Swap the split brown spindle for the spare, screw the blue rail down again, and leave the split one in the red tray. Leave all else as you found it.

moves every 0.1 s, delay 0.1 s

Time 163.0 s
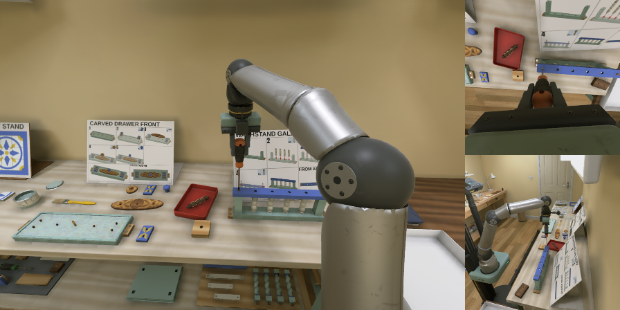C531 R505579378500600500599500489031e538538296

R501503500500560501500
R500503500500560500500
R500503500500560500500
R500503500500560500500
R500503500500560500500
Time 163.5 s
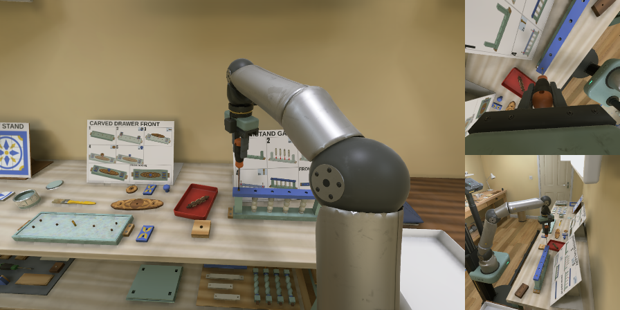C531 R505579378500600500544500410031e535537295

R500503500500560500500
R500503500500556500500
R500503500500535500500
R500503500500513500500
hold
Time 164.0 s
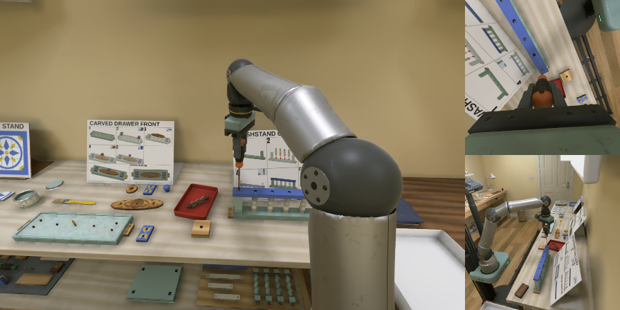C531 R505579378500600500451500413031e532537293

hold
R500499501
R500496501500497500500
R500495500500476500500
R500496500500453500500e508501503
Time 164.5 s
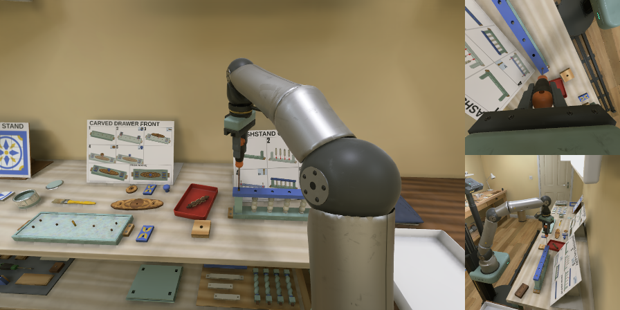C531 R505578378500600500451500413031e532537293

R500499501500444500500
R501500501500442501500
R500500500500441500500
R500500500500442500500
R499500500499442500500
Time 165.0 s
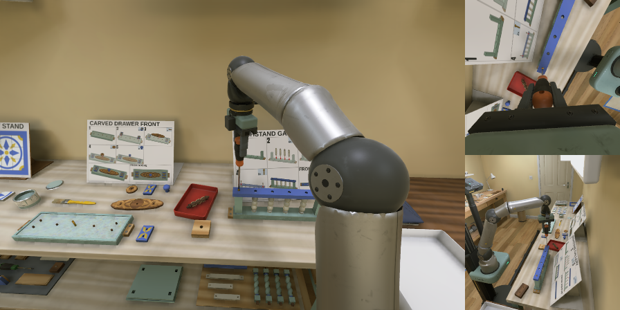C531 R505577378500600500549500413031e536537295

R500500501500442500500
R500500501500442500500
R500499499500442500500e509502504
R499500500500441500500
R500500500500441500500
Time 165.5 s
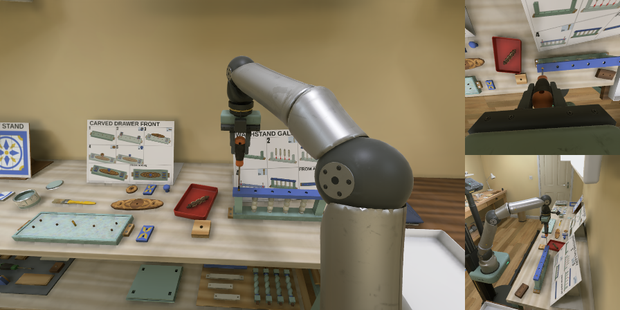C531 R505577378500600500600500506031e539538297

R499500500500442500500
R500500499500442500500
R500500500500441500500
R500500500500442500500e511504506
R499500500500442500500
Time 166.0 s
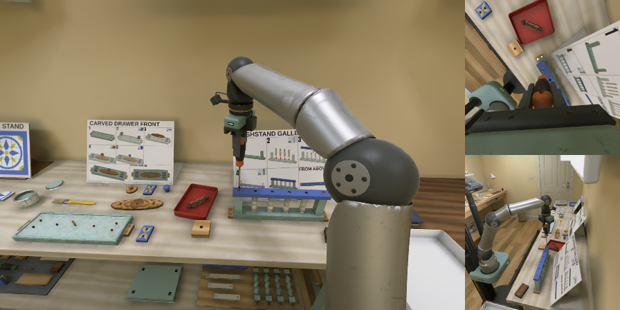C531 R505577378500600500537500593031e543540299

R500500499500442500500
R500500499500441500500
R500500499500441500500e512507507
R500504500500442500500
R501506500500450500500
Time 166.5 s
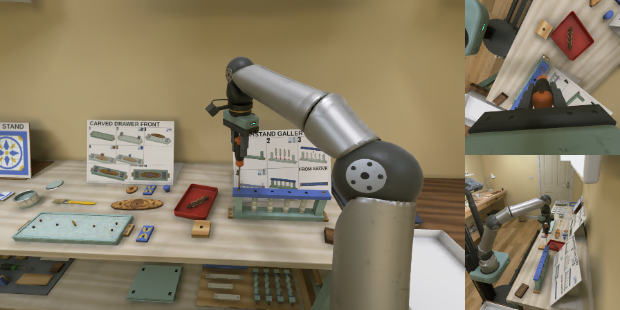C531 R505578378500600500432500574031e549542303

R500505500500491501500
R500503500500536500500
R499503501500556500500
R499503501500559500500
R499503501500560500500
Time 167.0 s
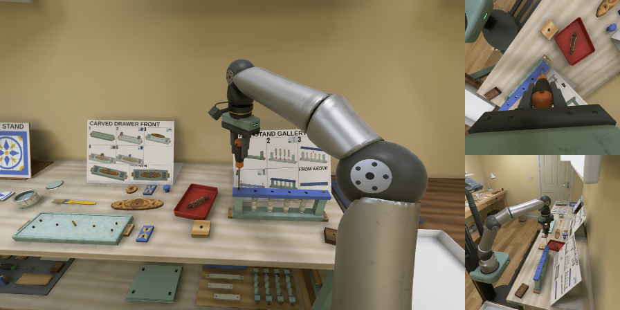C531 R505579378500600500447500585031e548541301

R499503501500560500500e492497496
R500503501500560500500
R501503501500560501500
R500503501500560500500
R500503501499560500500
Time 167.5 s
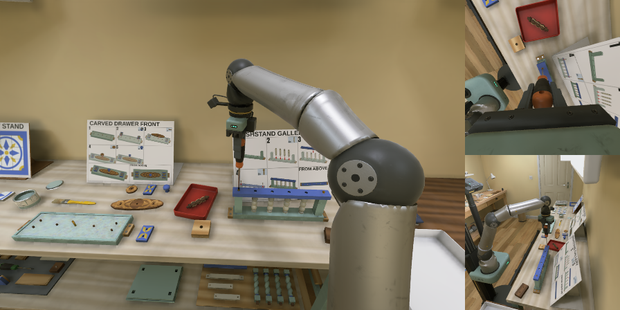C531 R505579378500600500543500590031e544539299

R500503501499560500500
R500503501500560500500
R500503500500560500500
R501503500500560500500
R501503500500560500500
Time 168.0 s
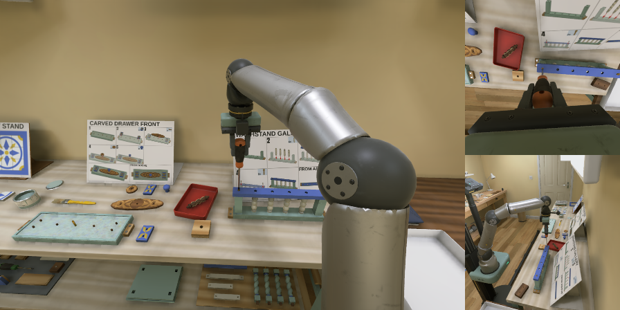C531 R505579378500600500600500500031e539538296

R500503500499560500500e496499498
R500503500499560500500
R500503500500560500500
R500503499500560500500
R500503500500560500500
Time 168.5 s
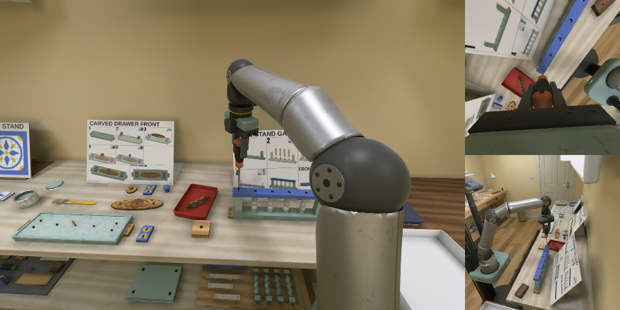C531 R505579378500600500543500410031e535537294

R500503500499560500500
R500503500500556500500
R500503500500535500500
R500503500
hold
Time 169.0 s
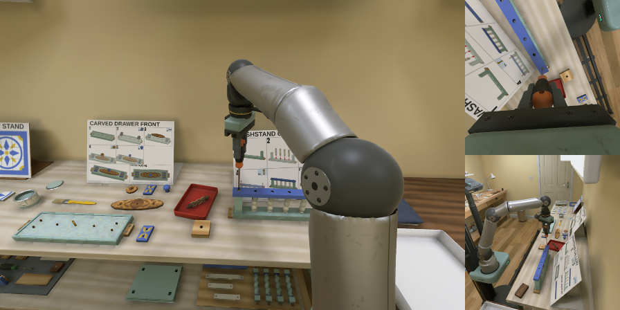C531 R505579378500600500451500413031e532536293

hold
R500499500
R500496500500498500500
R500495500500477500500
R500496500500453500500e507502504
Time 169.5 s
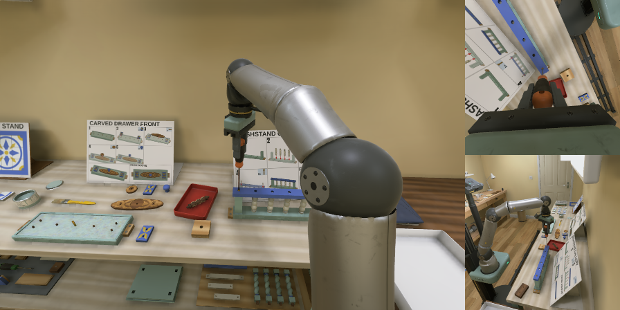C531 R505578378500600500451500413031e532537293

R500499501500443500500e509502504
R501500501500442500500
R500500500500442500500
R500500500499442500500
R500500500499442500500
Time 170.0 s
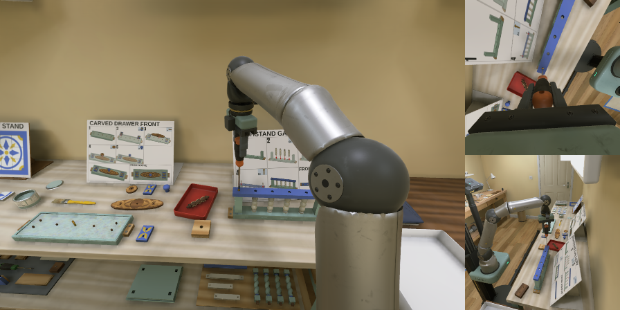C531 R505577378500600500549500413031e536537294

R500500501500442500500
R500499500500441500500
R499500500500441500500
R499501501500442500500e510502505
R500500500500442500500
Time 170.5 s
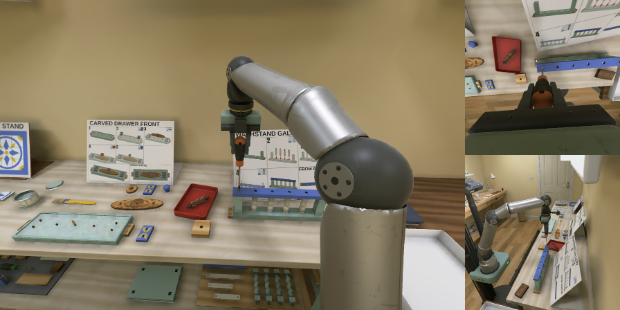C531 R505577378500600500600500507031e539538296

R500500500500442500500
R499500499500442500500
R500500499500441500500
R500500500500441500500
R500500500500442500500e510506507
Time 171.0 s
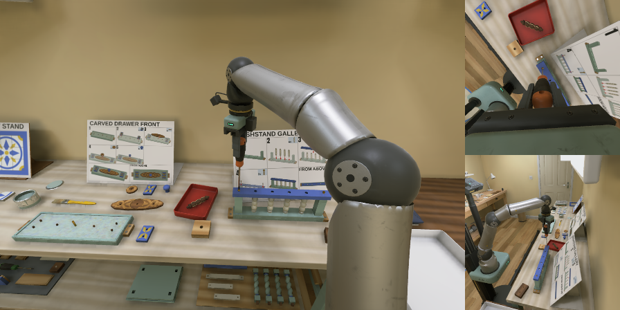C531 R505578378500600500537500593031e543540299

R500500500500442500500
R500499500500442500500
R499500499500442500500
R500504500500441500500e514506508
R501506500500449500500e514506507
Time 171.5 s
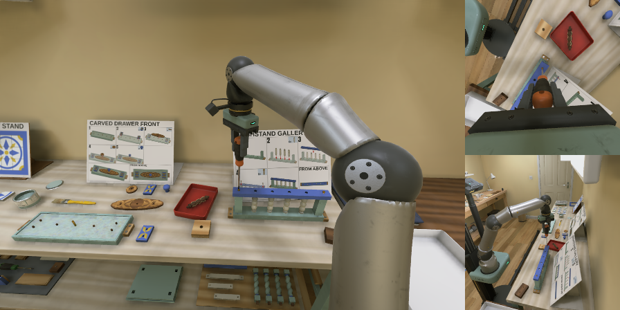C531 R505577378500600500433500574031e549542302

R501505500500490500500e504501500
R499504500500532500500e495496494
R499503500500551500500e491495493
R499503501500555500500
R500503501500555500500
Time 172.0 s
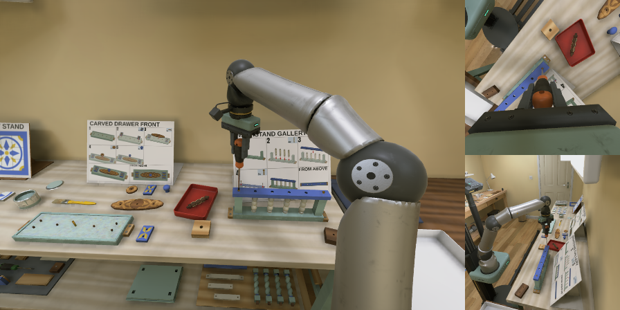C531 R505579378500600500434500575031e550542302

R500503501500555500500
R500503501500555500500
R500503501500555500500
R500503501500555500500
R500503501500555500500
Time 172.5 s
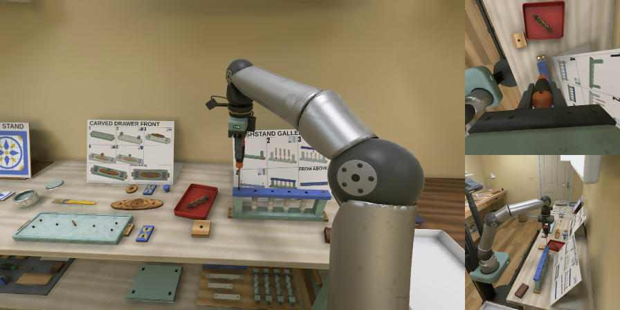C531 R505579378500600500530500595031e544539299

R500503501500555500500
R500503501500556500500
R500503501500556500500e496498497
R501503500500555500500
R501503500500555501500
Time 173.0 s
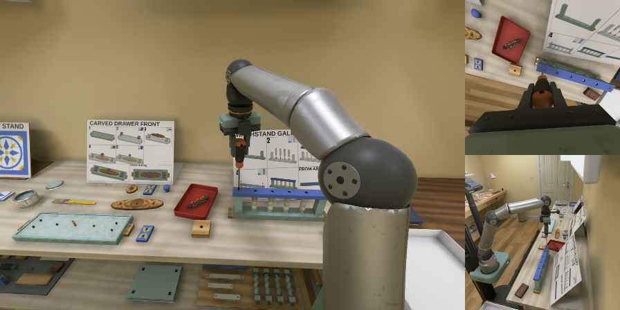C531 R505579378500600500597499523031e540538297

R501503500500555500500
R500503500499556500500
R500503500499552500500
R500503500500533500500
R500503500500513500500
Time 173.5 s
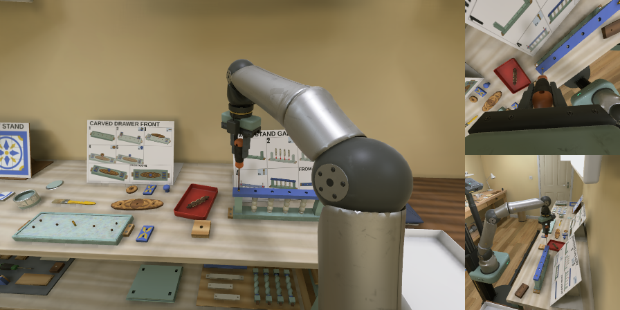C531 R505579378500600500572500430031e536537295

hold
hold
R500503501500519500500
R500503501500534500500
R500503501500525500500
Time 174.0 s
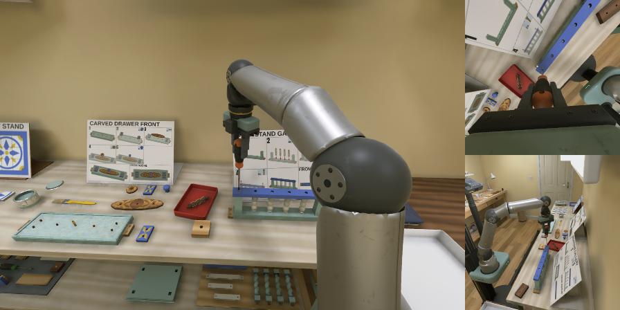C531 R505579378500600500557500418031e536537295

R500503501500510500500
hold
hold
R500497500
R501490500500501501500
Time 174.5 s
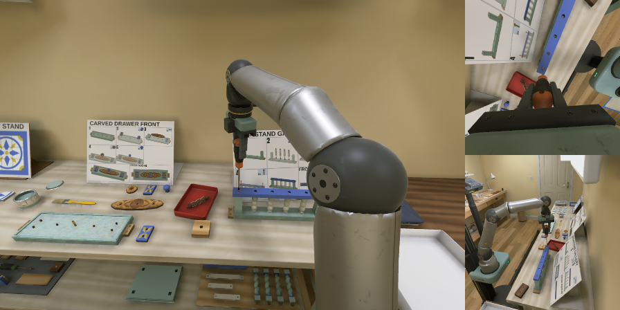C531 R505579378500600500540500408031e535537295

R507484500500489501500
R515479499501473500500
R526487499500458500500
R534491499500448500500e518499496
R541492498500444500500e521498495
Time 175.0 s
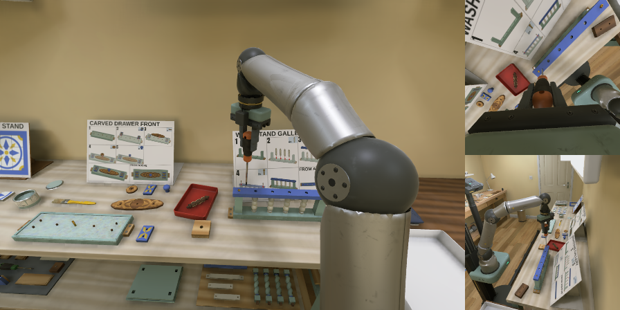C531 R514572378500600500578500438031e538537294

R543496498500443499500
R543498498500443500500
R543499497500444500500
R544499498500443499500
R544499498500443499500
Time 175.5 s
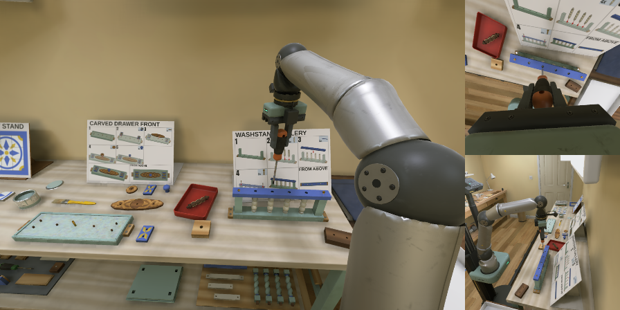C531 R537570377499600500592500540031e548536290

R545500498500443500500
R545500498500443500500
R544499497500443499500e523505499
R543499498500443499500
R543499498500443500500
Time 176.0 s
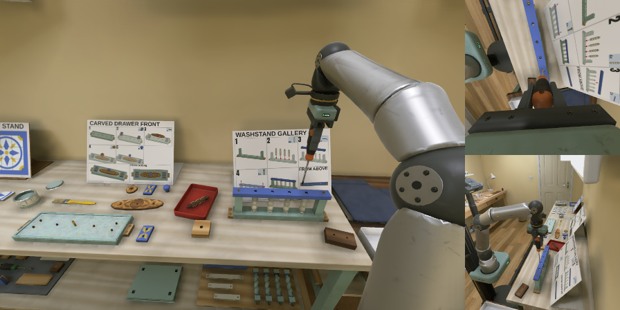C531 R562570375500600500507500600031e559537289

R540500498500445500500
R532500498500454500500
R522499499500465500500
R511500500500480500500
R504500500500493500500
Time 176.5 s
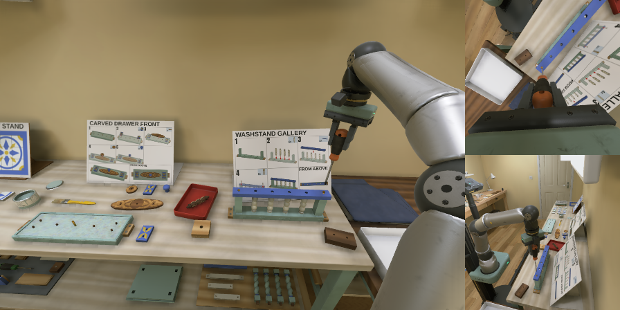C531 R579570374500600500430500571031e569541290

R500500500500498499500
hold
R500500500500499500500
hold
hold
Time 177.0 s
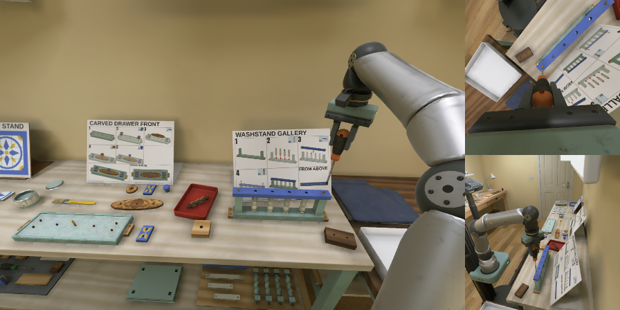C531 R580570374500600500427500568031e570541290

hold
hold
R500507500500491500500
R500515500500482500500
R500516500500483500500
R500513500500489500500
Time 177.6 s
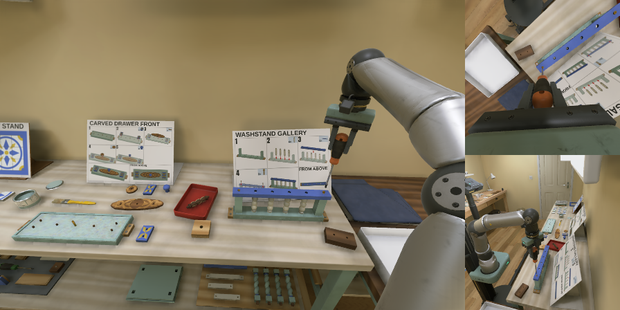C531 R580575375500600500415500553031e571541288

R500510500500495500500
R500508500
hold
R500503500
hold
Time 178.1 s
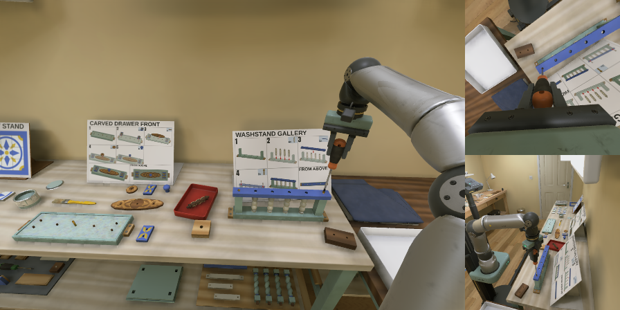C531 R580578375500600500413500549031e571540287

hold
R501504500500524501500
R501504500500549501500
R500504501500557500500
R499503501499558500500e492498501
R500503501499559500500
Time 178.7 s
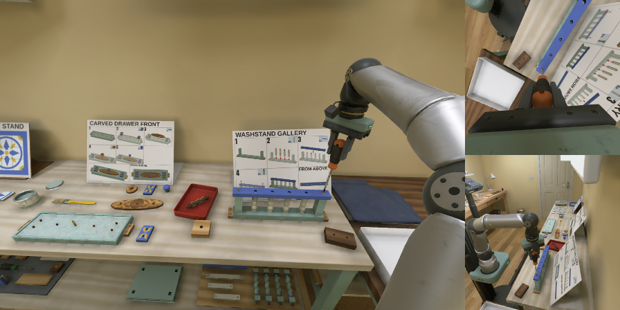C531 R580578374500600500454500589031e568539287

R500503500500559500500
R500503500500558500500
R500503500499558500500
R500503501499559501500
R500503500499559500500
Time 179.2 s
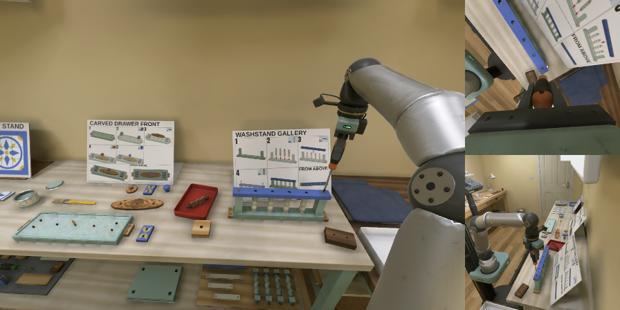C531 R580578375500600501559500581031e563538287

R500503500500558500500
R500503500500558500500e496499501
R500503500499558501500
R501503500499559501500
R500503500499559500500
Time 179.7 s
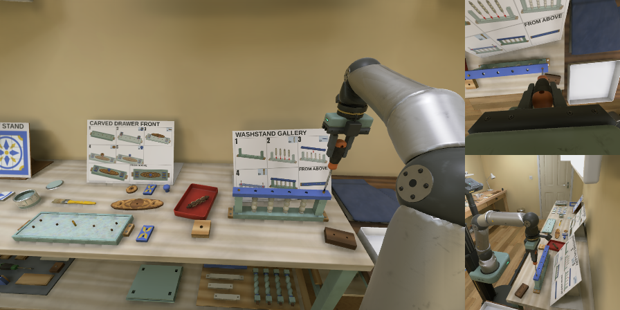C531 R580578375500600501599500483031e560537288

R500503500499558500500
R500503500500558501500
R500503500500559500500
R499503500499559500500
R500503500499558501500
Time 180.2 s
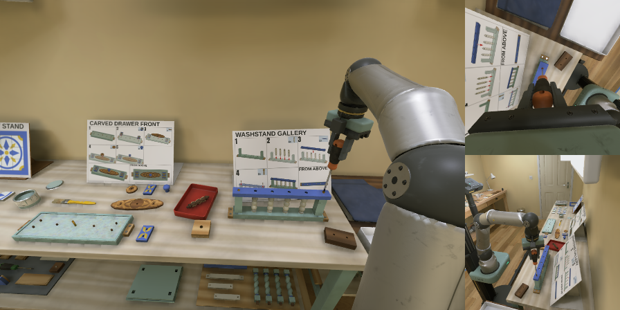C531 R580578375500600501529500404031e556536289

R500503500500558501500
R499503500500559500500e497499500
R499503501499559500500
R500503500500554501500
R500503500500534500500
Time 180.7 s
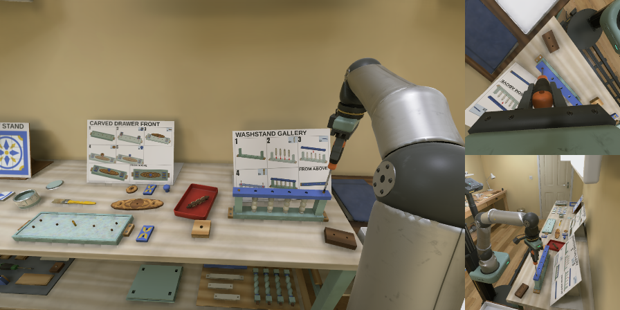C531 R580578374500600500427500432031e553536290

hold
R500503501
hold
R500502501
R500499501
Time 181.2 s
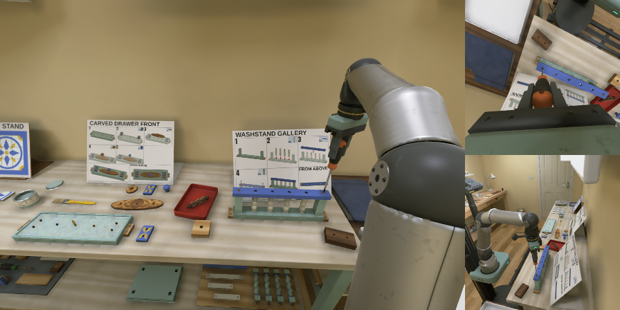C531 R580578374500600500410500456031e552536290

R500496500500496500500
R500495500500476500500
R500497500500453500500
R500499500500444500500
R500499500500442500500
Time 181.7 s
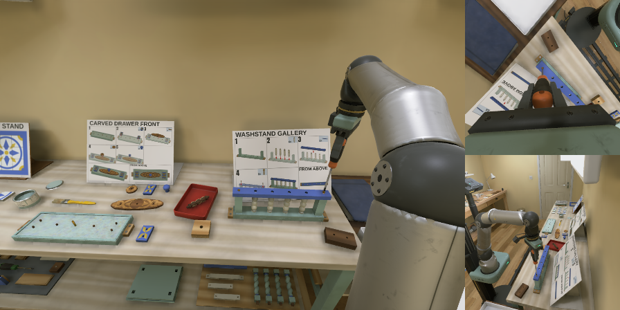C531 R580577374500600500441500419031e553536290

R500500500500441500500
R500500500500442500500
R500500500500442500500e509501499
R500500500500442500500
R500500500500442500500
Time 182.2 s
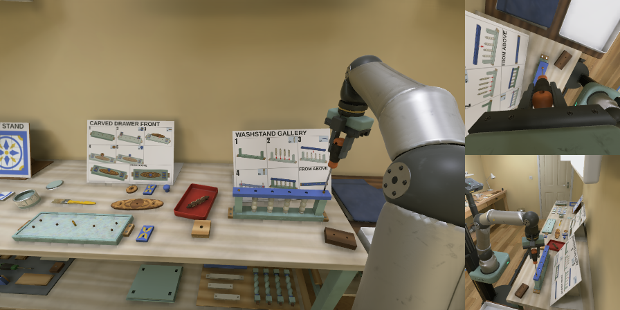C531 R580577374500600500547500412031e556537289

R499500500500441500500
R500500500499441500500
R500500500500442500500
R500500500500442500500
R500499499500442500500
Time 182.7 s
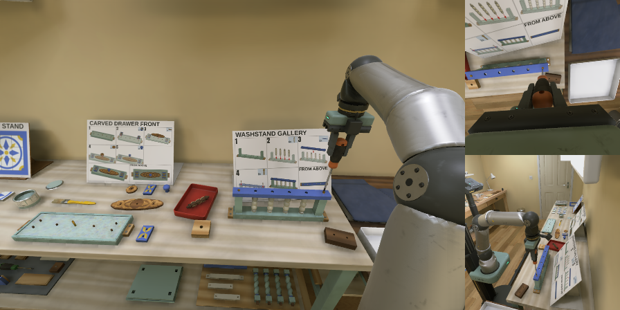C531 R580577374500600500600500504031e560537288

R500500500500442500500e510502498
R500500500500442500500
R500500500500441500500
R499500500500441500500
R500500499500442500500
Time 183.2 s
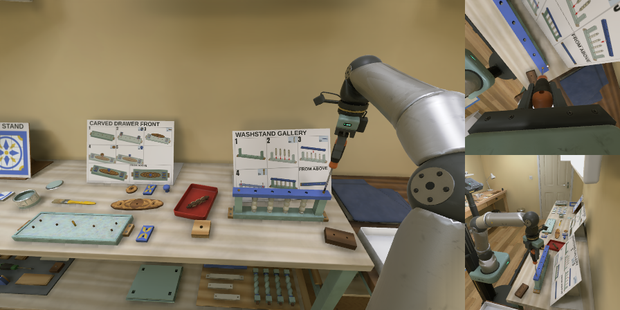C531 R580577374500600500540500592031e564538288

R500500500501442500500
R500503500501441500500
R500506500500449500500e512503498
R500505500500492500500
R500503500500536500500
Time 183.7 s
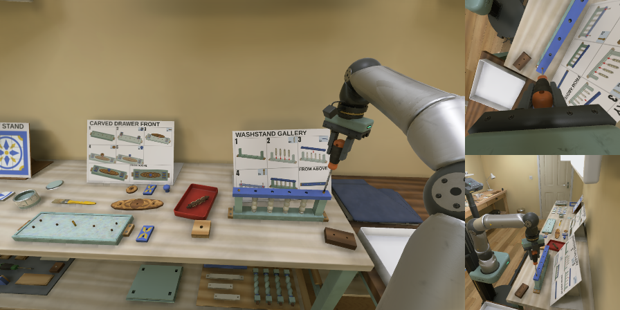C531 R580578374500600500447500585031e569539287

R500503500499555500500
R500503500499559500500
R500503500499560500500
R500503500499560500500
R500503500499560500500
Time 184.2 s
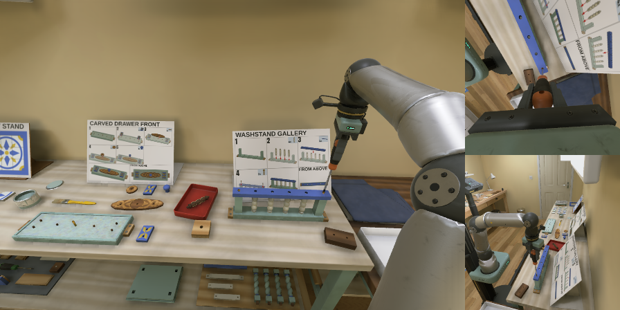C531 R580578375500600501545499589031e564538287

R500503500500560500500
R500503500499560500500
R500503500499560501500e497500502
R500503500499560501500
R501503500500560501500
